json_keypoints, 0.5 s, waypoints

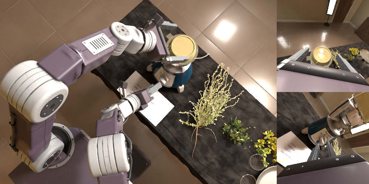R 479 107 160, 80 -6 -60, 53 -41 74, 28. L 600 140 367, 69 -34 -64, -45 -90 0, 110. Camera 291 18 1081, 13 13 -98, 72 -70 0
{"right": {"points": [382.9, 113.3, 232.4, 465.9, 116.5, 142.4, 491.5, 96.9, 178.4]}, "left": {"points": [517.0, 181.0, 443.7, 570.7, 81.5, 367.3, 628.6, 197.9, 366.9]}}

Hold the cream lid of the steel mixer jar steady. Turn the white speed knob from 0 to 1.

{"right": {"points": [385.3, 115.0, 227.8, 468.7, 119.3, 138.4, 494.3, 99.7, 174.4]}, "left": {"points": [519.6, 178.1, 441.4, 573.7, 78.6, 365.2, 631.4, 195.1, 365.0]}}
